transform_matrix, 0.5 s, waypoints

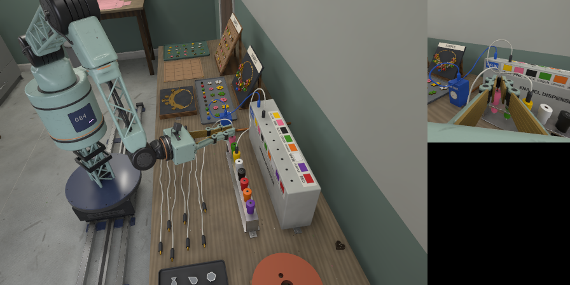R 908 211 150, 40 91 -12, 92 -40 0, 11. Camera 1434 -450 844, -51 55 -66, 77 63 -7
matrix: 0.052 0.917 0.396 0.908 0.113 -0.399 0.910 0.211 0.992 -0.003 -0.124 0.150; gripper: 0.011

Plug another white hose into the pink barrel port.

matrix: 0.043 0.917 0.396 0.908 0.117 -0.399 0.910 0.212 0.992 0.007 -0.124 0.128; gripper: 0.000
